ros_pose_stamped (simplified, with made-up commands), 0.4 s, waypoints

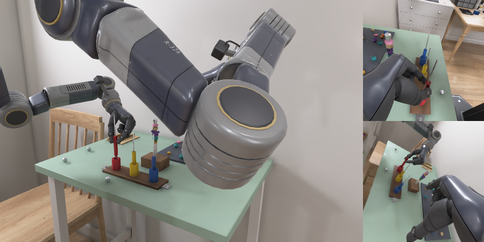R 360 -301 242, 6 16 -99, 34 92 17, 72, tips 15 -12 123, 15 106 124, 6 44 74, -10 40 67, -21 39 59. L 385 16 108, -67 -20 -71, -31 95 3, 1, tips 15 -35 124, 16 -56 125, 7 -45 63, -10 -43 56, -22 -42 50. Base. Camera -215 -558 391, 84 47 -26, 49 -87 2
right_pose: {position: {x: 0.3601, y: -0.3014, z: 0.2423}, orientation: {x: 0.176, y: 0.981, z: 0.083, w: 0.017}}
right_gripper: {position: 0.0719}
right_thumb: {thumb_x: 0.0151, thumb_y: -0.0123, thumb_z: 0.1230}
right_index: {index_x: 0.0153, index_y: 0.1056, index_z: 0.1238}
right_middle: {middle_x: 0.0060, middle_y: 0.0437, middle_z: 0.0743}
right_ring: {ring_x: -0.0100, ring_y: 0.0400, ring_z: 0.0665}
right_little: {little_x: -0.0211, little_y: 0.0393, little_z: 0.0595}
left_pose: {position: {x: 0.3849, y: 0.0165, z: 0.1085}, orientation: {x: 0.152, y: -0.913, z: 0.048, w: 0.376}}
left_gripper: {position: 0.0011}
left_thumb: {thumb_x: 0.0153, thumb_y: -0.0347, thumb_z: 0.1242}
left_index: {index_x: 0.0162, index_y: -0.0564, index_z: 0.1250}
left_middle: {middle_x: 0.0066, middle_y: -0.0451, middle_z: 0.0627}
left_ring: {ring_x: -0.0099, ring_y: -0.0426, ring_z: 0.0558}
left_little: {little_x: -0.0219, little_y: -0.0421, little_z: 0.0505}
base: {forward: 0.0000, left: 0.0000, turn_left: 0.000}

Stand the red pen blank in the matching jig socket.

right_pose: {position: {x: 0.3594, y: -0.3011, z: 0.2426}, orientation: {x: 0.176, y: 0.981, z: 0.083, w: 0.017}}
right_gripper: {position: 0.0718}
right_thumb: {thumb_x: 0.0149, thumb_y: -0.0120, thumb_z: 0.1231}
right_index: {index_x: 0.0154, index_y: 0.1057, index_z: 0.1241}
right_middle: {middle_x: 0.0059, middle_y: 0.0434, middle_z: 0.0747}
right_ring: {ring_x: -0.0101, ring_y: 0.0402, ring_z: 0.0665}
right_little: {little_x: -0.0214, little_y: 0.0390, little_z: 0.0601}
left_pose: {position: {x: 0.3847, y: 0.0174, z: 0.0902}, orientation: {x: 0.152, y: -0.913, z: 0.048, w: 0.377}}
left_gripper: {position: 0.0000}
left_thumb: {thumb_x: 0.0159, thumb_y: -0.0465, thumb_z: 0.1207}
left_index: {index_x: 0.0178, index_y: -0.0456, index_z: 0.1212}
left_middle: {middle_x: 0.0065, middle_y: -0.0446, middle_z: 0.0628}
left_ring: {ring_x: -0.0101, ring_y: -0.0429, ring_z: 0.0557}
left_little: {little_x: -0.0215, little_y: -0.0421, little_z: 0.0503}
